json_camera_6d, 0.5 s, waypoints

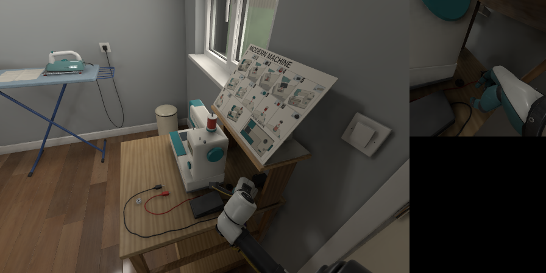R 133 230 753, -8 54 84, 54 -68 49, 15, tips 16 25 124, 16 67 125, 6 43 73, -10 40 65, -21 39 59. Base. Head -33 34. Camera 1415, 3 -79 -61
{"arm": {"position": [0.133, 0.230, 0.753], "rotation": [-0.837, -0.494, 0.234, 0.540, -0.684, 0.490], "gripper": 0.015, "thumb": [0.016, 0.025, 0.124], "index": [0.016, 0.067, 0.125], "middle": [0.006, 0.043, 0.073], "ring": [-0.010, 0.040, 0.065], "little": [-0.021, 0.039, 0.059]}, "base": [0.000, 0.000, 0.000], "head": [-0.574, 0.593]}

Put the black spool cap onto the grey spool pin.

{"arm": {"position": [0.117, 0.210, 0.811], "rotation": [-0.414, -0.880, 0.234, 0.886, -0.330, 0.327], "gripper": 0.018, "thumb": [0.015, 0.024, 0.125], "index": [0.015, 0.070, 0.126], "middle": [0.006, 0.043, 0.075], "ring": [-0.010, 0.041, 0.066], "little": [-0.021, 0.039, 0.060]}, "base": [0.000, 0.000, 0.000], "head": [-0.572, 0.593]}
